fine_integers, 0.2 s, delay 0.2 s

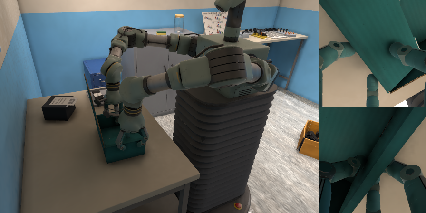R 530 -105 29, 4 13 -99, -5 -99 -14, 4, tips 0 -16 146, 6 4 146, -6 4 146. L 535 124 72, 3 -18 -98, -6 -98 18, 52, tips 0 34 147, 29 -17 147, -29 -17 146. Base. Camera 726 757 602, -38 -78 -50, -91 42 3
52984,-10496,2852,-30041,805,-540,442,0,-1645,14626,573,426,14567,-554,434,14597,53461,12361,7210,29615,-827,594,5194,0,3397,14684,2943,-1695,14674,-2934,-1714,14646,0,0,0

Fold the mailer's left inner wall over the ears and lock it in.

53010,-10549,2805,-30037,812,-528,0,0,-326,13987,-887,-481,13579,861,-574,13574,53897,12198,4266,33852,-1115,989,5326,0,3559,14708,2969,-1664,14680,-2951,-1691,14653,13,-4,3
